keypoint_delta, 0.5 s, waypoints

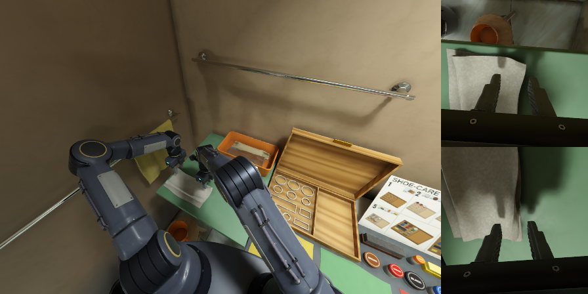R -71 689 413, -3 100 -6, 50 7 86, 34. L -240 693 508, -4 100 -6, 50 7 86, 37. Base. Head 15 45. Camera 736, 0 71 70, 100 0 0

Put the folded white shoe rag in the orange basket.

R500531501500499499500499499 L500528500 B500500500 E501500
